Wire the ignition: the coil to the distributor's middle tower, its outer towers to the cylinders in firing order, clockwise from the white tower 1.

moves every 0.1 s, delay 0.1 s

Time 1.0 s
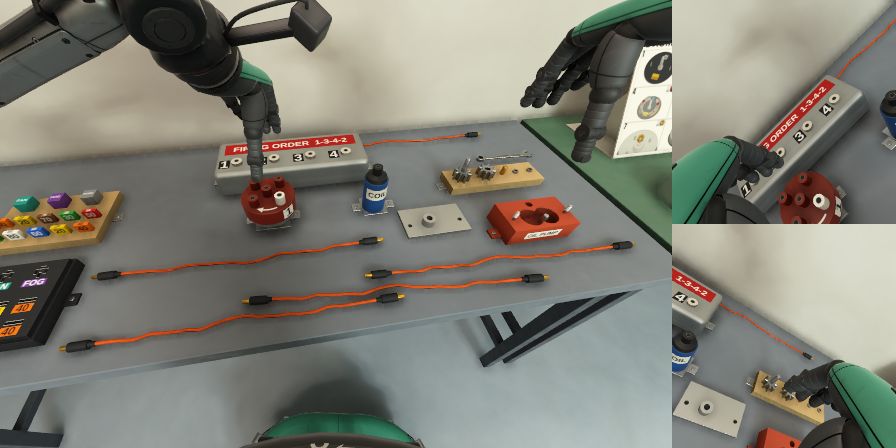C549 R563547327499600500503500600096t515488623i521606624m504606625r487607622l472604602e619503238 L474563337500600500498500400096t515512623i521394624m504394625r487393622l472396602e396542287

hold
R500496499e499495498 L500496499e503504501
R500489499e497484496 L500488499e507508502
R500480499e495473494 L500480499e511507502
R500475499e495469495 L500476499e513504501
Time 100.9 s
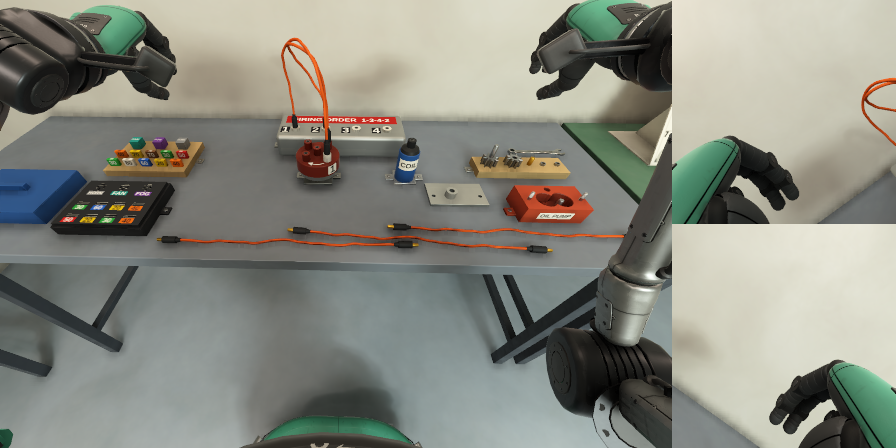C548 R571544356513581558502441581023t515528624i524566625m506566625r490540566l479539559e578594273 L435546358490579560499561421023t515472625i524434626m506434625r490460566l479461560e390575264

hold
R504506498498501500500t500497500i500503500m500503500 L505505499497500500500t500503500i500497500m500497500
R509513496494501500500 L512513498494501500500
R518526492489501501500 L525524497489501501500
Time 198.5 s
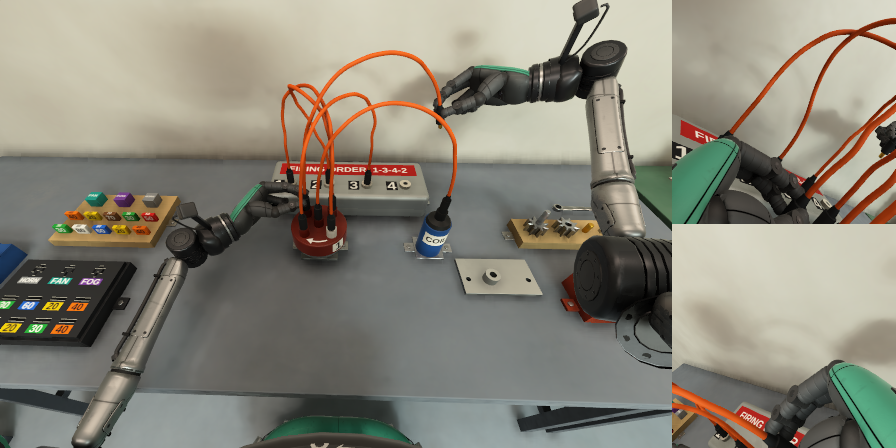C548 R547566378417547471468500595008t514533624i524554625m507558626r490543556l478542551e582572291 L481601351599511503501521402006t524459623i529438628m507440626r490457556l478458551e424608244

hold
hold
hold
hold
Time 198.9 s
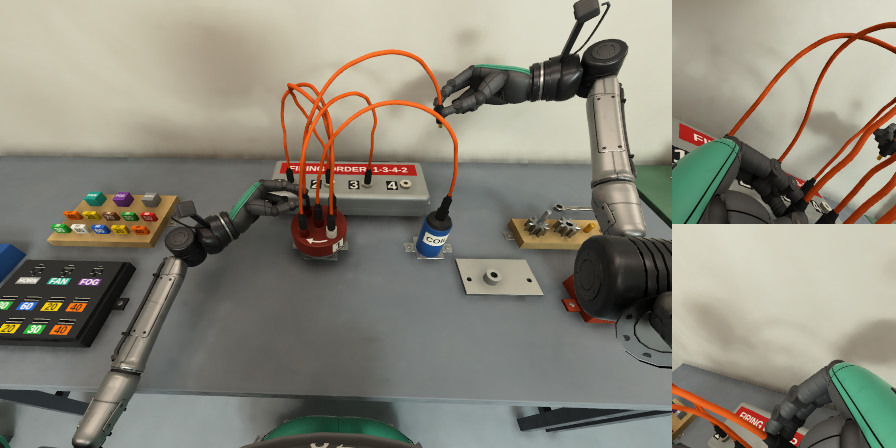C548 R547566377417547471468500595008t514533624i524554625m507558626r490543556l478542551e582572291 L481600351599510503501521402005t522461624i527439627m506441626r490457556l478458551e425608243

L500500500500500500500
hold
hold
hold
R500502499500502502500 L500502501i492528488
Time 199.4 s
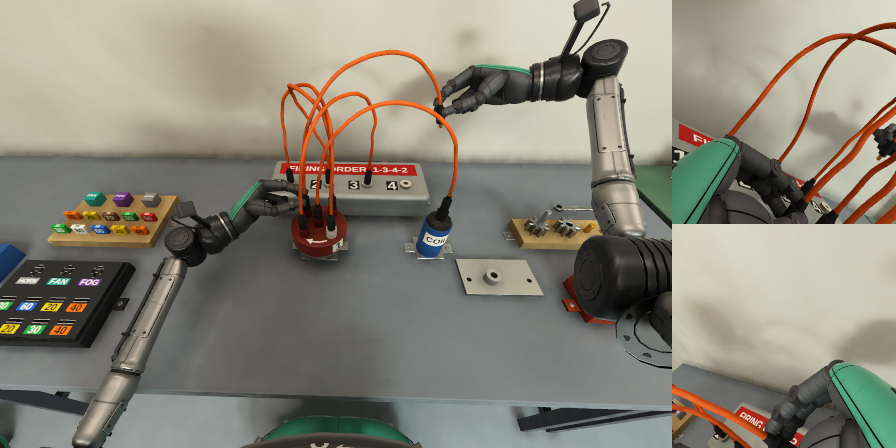C548 R547566377417547471468500595008t514533624i524554625m507558626r490543556l478542551e582572290 L481600351599510503501521402005t522461624i526440627m506442626r490457556l478458551e425608243

R501505499499504504500 L500504501t499466481i493524489m499519489r500501501
R501509498499506507500 L499504501t496485493i496511495m500507495r500501502l500500503
R502512498498509509500 L497503502501499499500t494505500i497496499m500495499r500502505l501502506
R502516497498511512500 L492501502501499498500t493510501i497494499m500492500r500502508l500502504
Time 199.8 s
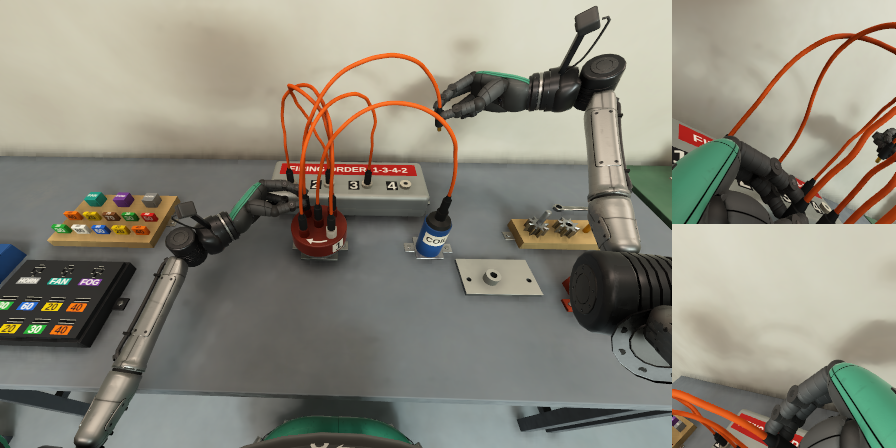C548 R547568377412541476473499596008t514533624i524554625m507558626r490543556l478542551e582576288 L481600351599510503501522402007t521463624i526439627m506441625r490458557l478459553e425608243

R502516497498513513500 L486498502501499498500t492511500i498494498m500492500l500501502
R501517497498513514500 L479486501i499497499m500496501r500500504l500500502
R501518496498513513500 L474473500501500501500t499502500m500499500r500500502
R499521496498510511500 L468460503499500504500t501499500
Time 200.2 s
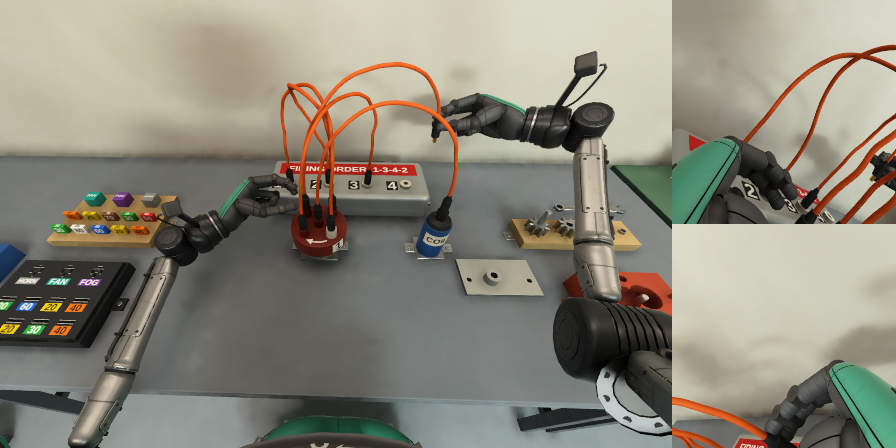C548 R548574376403524492491499600008t514533624i524554625m507558626r490543556l478542551e580588279 L475597351600508504502523403025t514474624i523434625m506434625r490460565l478460557e424608242

R497524497499508508500 L465451508496501508500i500501500l500500501
R492529499499504505500 L461445516493502514500
R490533500 L460444522492503519500l501500501
R489533500 L462448525491503521500
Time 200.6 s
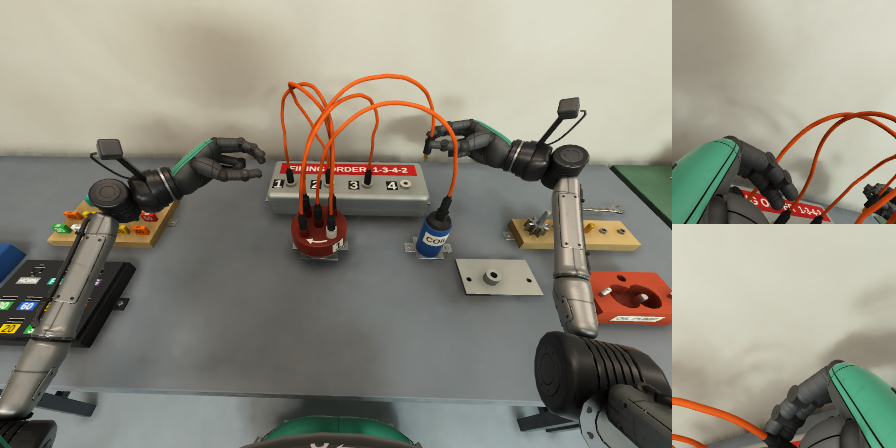C548 R546584376401514501501500600008t514533624i524554625m507558626r490543556l478542551e575596272 L461578356597523501497517401023t515472624i523434625m506434625r490460566l478460559e408600249

R490529500500500500500e497506493 L466454523491503520500
R493521500e502503495 L474465517493502516500
R496514500e504501496 L483477510495501510500l500501501
L492489504498500505500
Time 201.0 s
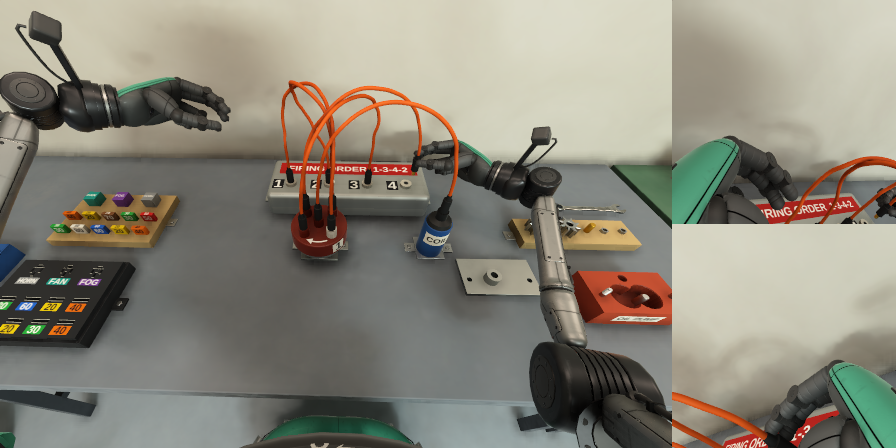C548 R542594376401514500501500600008t514533624i524554625m507558626r490543556l478542551e573598269 L448563363589546494491504401023t515472624i523434625m506434625r490460566l479460559e395581265

R499502499 L497496501
R500500500
hold
hold
hold
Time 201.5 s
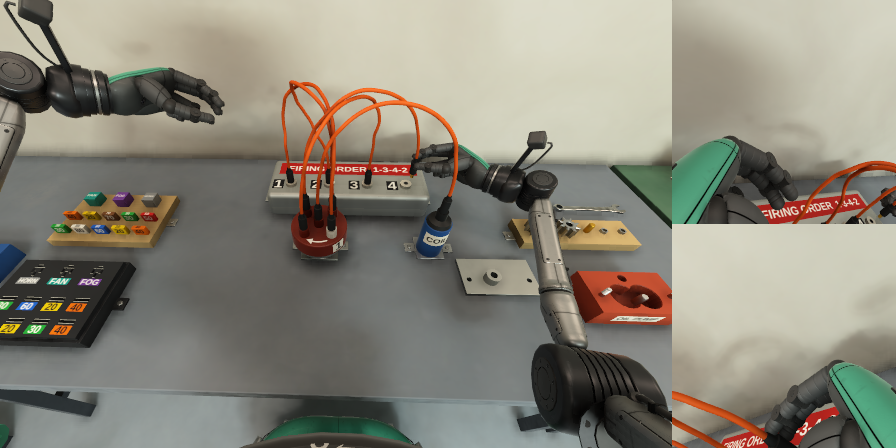C548 R542595376401514500501500600008t514533624i524554625m507558626r490543556l478542551e574598269 L447561364587548493491503400023t515472624i523434625m506434625r490460566l479461560e394577268

hold
L501501500
hold
hold
hold
